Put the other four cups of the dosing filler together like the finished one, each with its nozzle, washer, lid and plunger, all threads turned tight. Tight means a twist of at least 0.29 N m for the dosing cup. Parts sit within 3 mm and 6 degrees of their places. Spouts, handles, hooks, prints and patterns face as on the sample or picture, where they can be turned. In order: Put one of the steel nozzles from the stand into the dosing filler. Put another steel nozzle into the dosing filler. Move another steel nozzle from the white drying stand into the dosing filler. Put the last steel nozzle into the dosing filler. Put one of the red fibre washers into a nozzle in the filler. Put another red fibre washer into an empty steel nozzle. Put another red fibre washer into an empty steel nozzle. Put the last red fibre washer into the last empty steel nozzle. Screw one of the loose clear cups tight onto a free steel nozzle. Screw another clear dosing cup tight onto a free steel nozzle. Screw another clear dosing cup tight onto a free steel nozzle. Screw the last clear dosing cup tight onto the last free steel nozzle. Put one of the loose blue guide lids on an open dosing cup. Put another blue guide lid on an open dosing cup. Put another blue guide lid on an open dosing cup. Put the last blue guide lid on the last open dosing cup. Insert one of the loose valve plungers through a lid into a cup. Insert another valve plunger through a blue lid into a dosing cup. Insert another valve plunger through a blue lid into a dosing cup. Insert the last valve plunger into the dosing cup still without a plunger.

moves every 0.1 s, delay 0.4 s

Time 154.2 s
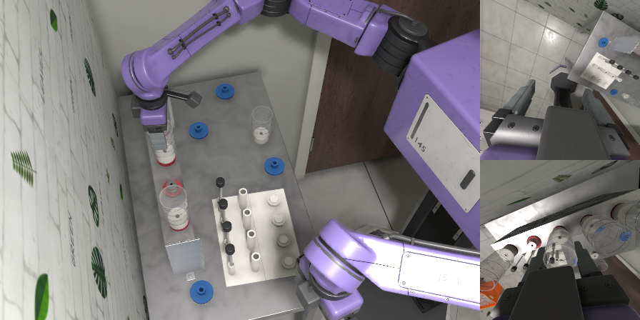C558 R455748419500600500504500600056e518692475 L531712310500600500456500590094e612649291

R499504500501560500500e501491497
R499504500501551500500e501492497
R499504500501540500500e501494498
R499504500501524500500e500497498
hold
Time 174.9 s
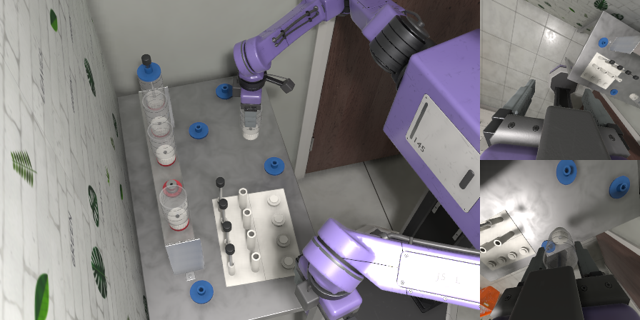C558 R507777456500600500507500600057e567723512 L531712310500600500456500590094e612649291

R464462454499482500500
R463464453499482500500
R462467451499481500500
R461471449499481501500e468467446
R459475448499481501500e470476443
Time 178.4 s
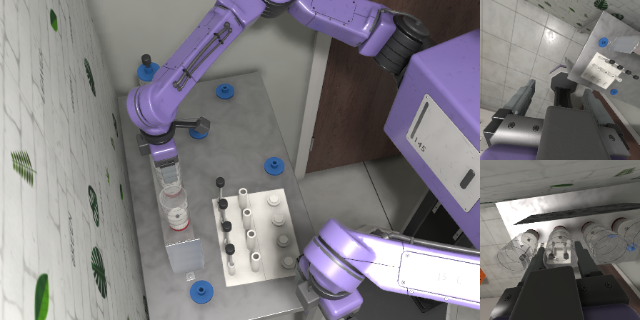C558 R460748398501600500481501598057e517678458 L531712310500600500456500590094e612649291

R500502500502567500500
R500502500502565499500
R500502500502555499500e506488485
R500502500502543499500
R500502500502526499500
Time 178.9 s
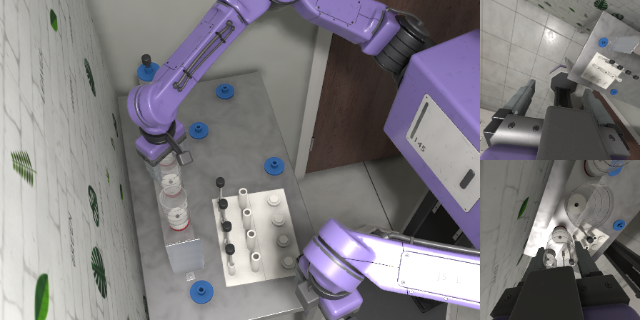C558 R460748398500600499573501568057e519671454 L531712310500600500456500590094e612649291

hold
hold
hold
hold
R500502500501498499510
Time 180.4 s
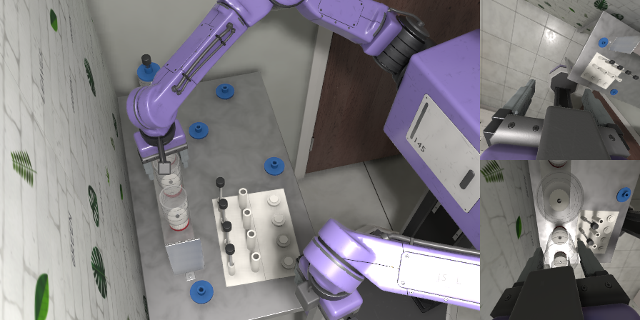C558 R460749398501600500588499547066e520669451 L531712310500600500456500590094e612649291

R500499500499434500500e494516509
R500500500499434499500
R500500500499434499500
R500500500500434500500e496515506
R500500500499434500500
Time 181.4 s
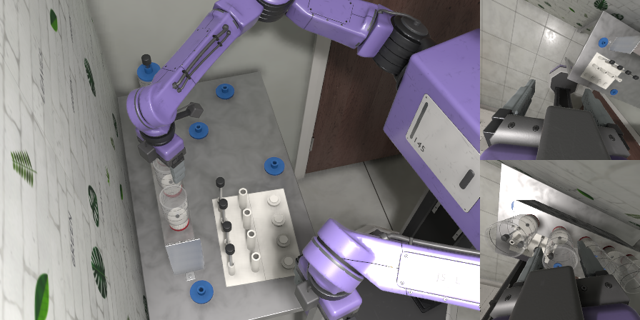C558 R460749398501600500421501562066e516682460 L531712310500600500456500590094e612649291

R500500500499434500500e498513504
R500500501499434500500
R501500501499434500500
R500500500499433500500e499513503
R500500499499433500500
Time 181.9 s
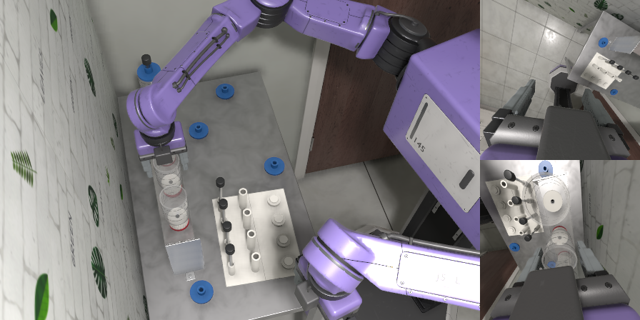C558 R460749398501600500403501477066e515687461 L531712310500600500456500590094e612649291

R500500500500434500500
R500500500500434500500e499512501
R501500500500434500500
R500500500499434500500
R500500501499434500500e499512501
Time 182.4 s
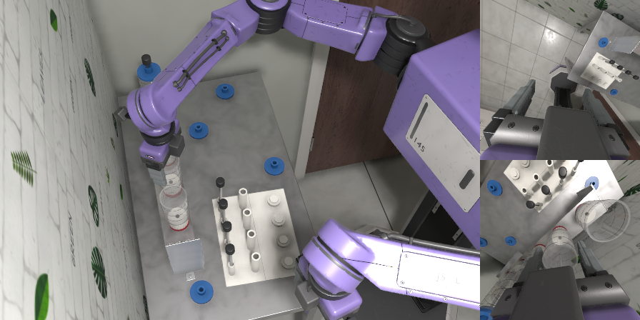C558 R460749398501600500476500403066e514693463 L531712310500600500456500590094e612649291

R500500500499436499500
R500500500500445500500
R500500500500457500487
R501500500500475500500
R499500501500492500500
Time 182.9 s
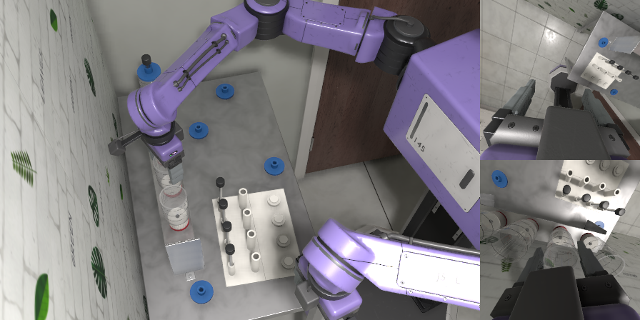C558 R460749399501600500568500427066e514697463 L531712310500600500456500590094e612649291

R499500501500510500500e500500500
R499500501500525500500
R499500501500542500500
R499500501501555500500e500493499
R499500501501564500500
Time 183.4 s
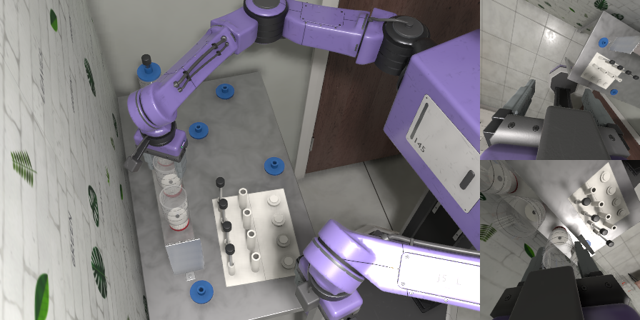C558 R460749398501600500594499466056e513700463 L531712310500600500456500590094e612649291

R499500501501567500500
R499500501501568500500e502489501
R499500501501568500500
R500500501502567500500
R500500501502567500500e500488496
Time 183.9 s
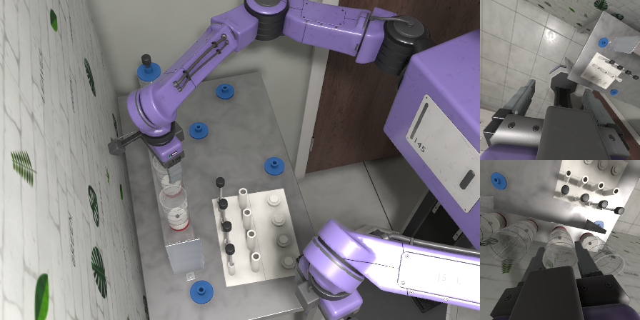C558 R460749398501600500551499414056e513698463 L531712310500600500456500590094e612649291

R500500501502567500500
R500500501502567500500
R500500501502567499500e501488495
R500500501502567499500
R500500500502566499500
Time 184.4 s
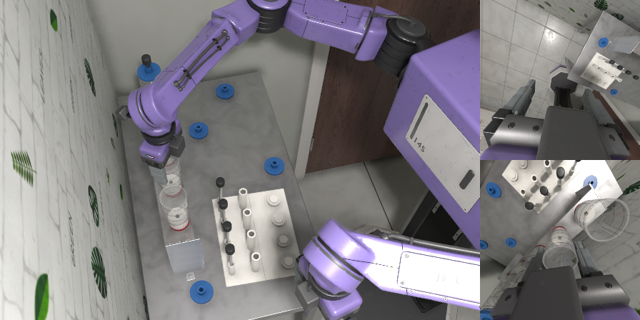C558 R460749398500600499464499407056e514693463 L531712310500600500456500590094e612649291

R500500500502566499500e501488493
R500500500501566499500
R500500500501566499500
R500500500501566499500e502488494
R499500500501567499500
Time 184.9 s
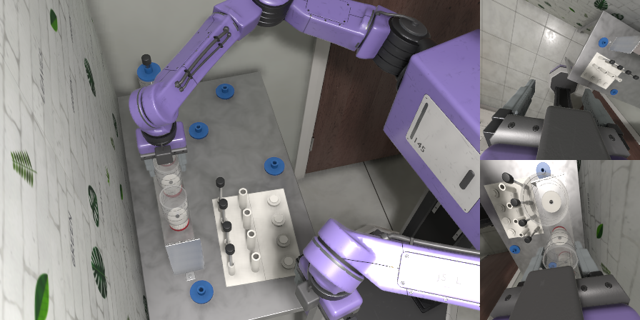C558 R460749398499600499401499490056e515687462 L531712310500600500456500590094e612649291

R499500500500567499500
R499500500500566499500e503486492
R499500500500566499500
R499500500500566499500e503487492
R499500500500567499500
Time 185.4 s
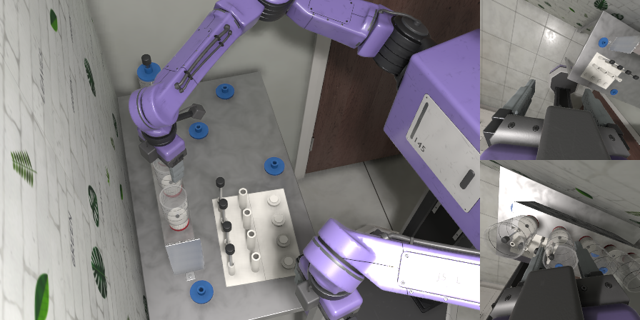C558 R460749399500600500430500571056e516682460 L531712310500600500456500590094e612649291

R499500500500567499500e504487490
R499500500501566500500
R499500500501566500500e505487488
R499500500501566500500
R499500500501565500500
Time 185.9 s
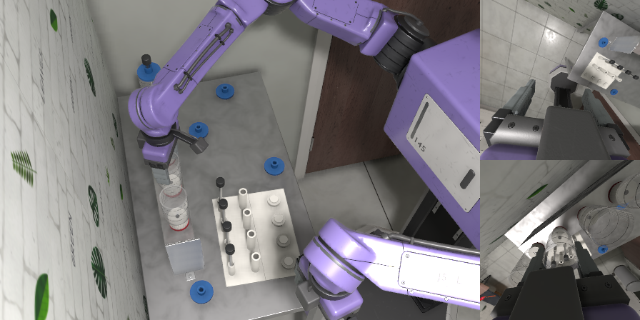C558 R460750398500600500532500595056e517675457 L531712310500600500456500590094e612649291

R499500500501555500500e505488487
R499500501501543499500
R499500501501525499500
R499500501500512499500
hold
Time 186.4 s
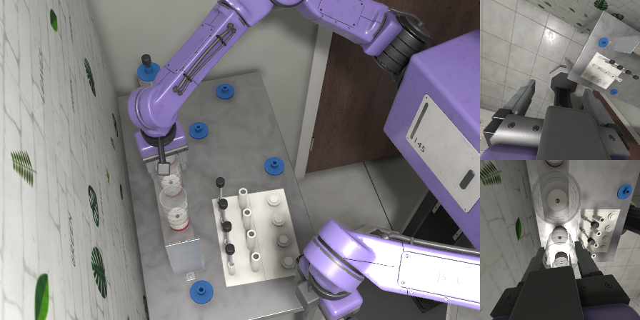C558 R460750398500600500597500526056e520669452 L531712310500600500456500590094e612649291

hold
hold
R500500500500498499510
R500500500500495499500
R500501500500486499500
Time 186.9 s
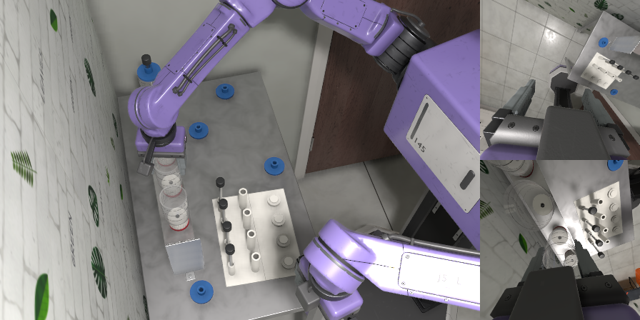C558 R460750398500600500600500495056e521667449 L531712310500600500456500590094e612649291

R500501500500475500500
R501500500500459500500e495510510
R501499500500446500500
R500500500500437500500
R500500501499435500500e494516514
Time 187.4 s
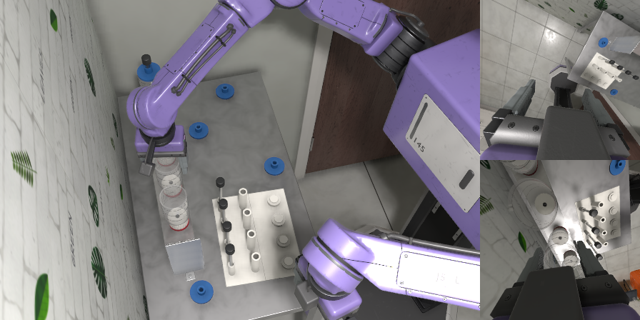C558 R460750399501600500600499501066e521667449 L531712310500600500456500590094e612649291

R500500500499434499500
R500500500499434499500e494518512
R500500500500434500500
R500500500500434500500e495517509
R500500500500434500500
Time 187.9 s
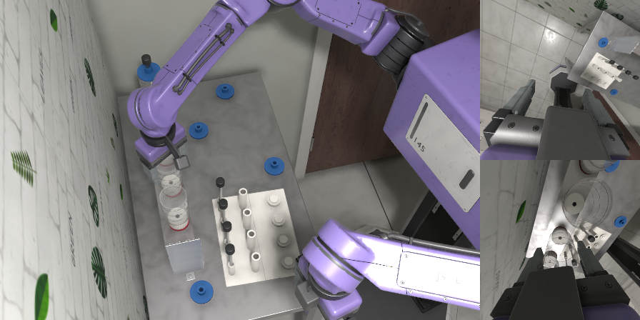C558 R460750398500600500571500571066e519672454 L531712310500600500456500590094e612649291

R500500501499434500500
R500500500499434500500
R501500500499434500500e497515507
R501500500500434500500
R500500500500434500500
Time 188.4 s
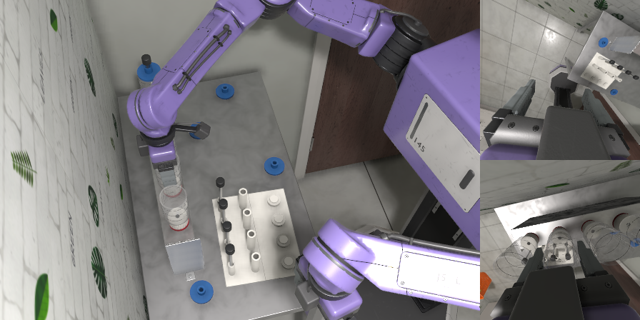C558 R460750398501600501470500595066e516679458 L531712310500600500456500590094e612649291

R500500500500434500500e497514504
R500500500499434500500
R500500500499434499500
R500500501499434500500e498514504
R500500500500433500500
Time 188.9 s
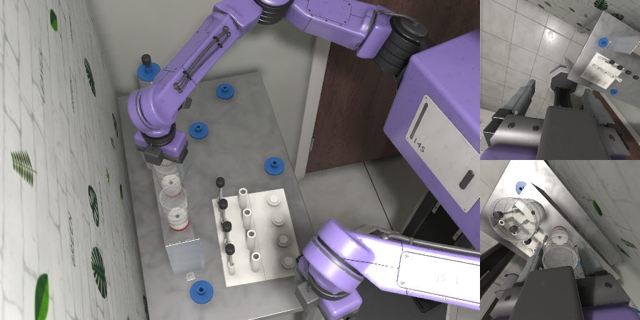C558 R460750399500600500404500526066e515685461 L531712310500600500456500590094e612650291

R500500500500433500500
R500500500500434500500
R500500500499434500500e499513503
R500500500499434500500
R500500500499434500500
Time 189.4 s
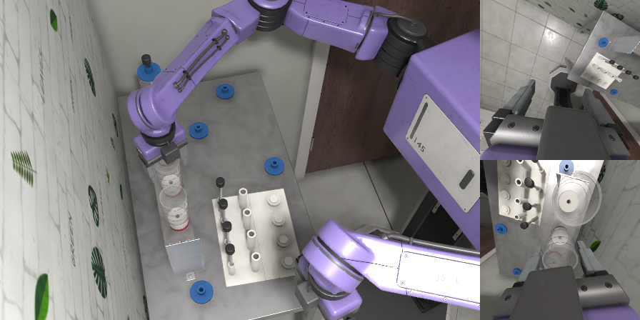C558 R460750399501600500419501441066e514691463 L531712310500600500456500590094e612649291

R500500500500434500500e498512499
R500500500500434500500
R501500500499434500500
R500500500499436499500
R500500500499445500500e500510501
